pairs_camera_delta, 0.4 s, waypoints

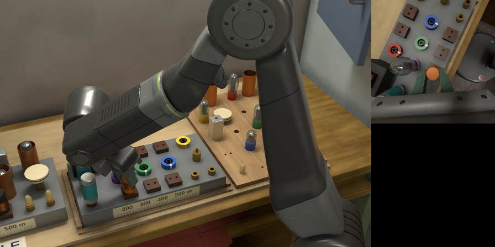R -126 114 977, 21 60 77, 78 37 -50, 24. Base. Camera 1575, 1 -81 -59

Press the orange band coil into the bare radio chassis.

position x=-1 y=+0 z=+1 grip=-24
